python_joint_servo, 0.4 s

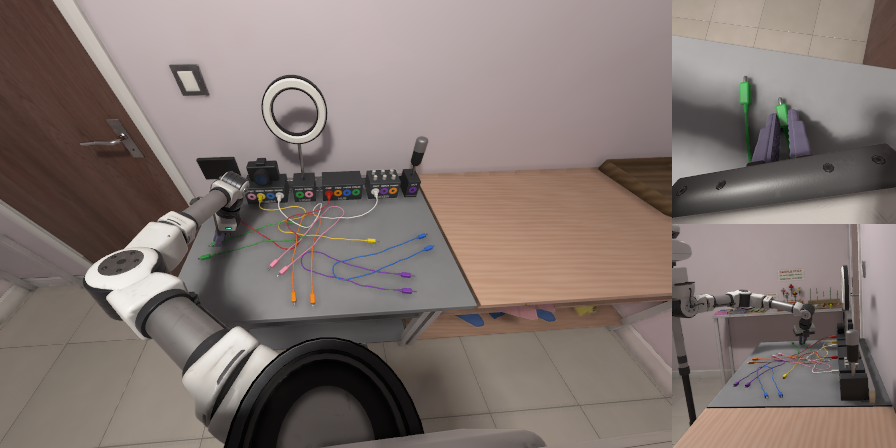R joints -60 89 104 75 112 97 -129, 750 346 817, -21 49 -85, 92 38 0, 12. Torso joints 623. Base. Camera 249 -7 1414, 67 -6 -74, -9 -100 0
arm.servo_j([-1.049, 1.551, 1.808, 1.315, 1.961, 1.691, -2.253])
arm.gripper.move(0.012)
torso.move(0.623)
base.move(0.000, 0.000, 0.000)

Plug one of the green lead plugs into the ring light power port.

arm.servo_j([-1.066, 1.592, 1.790, 1.373, 1.949, 1.700, -2.216])
arm.gripper.move(0.000)
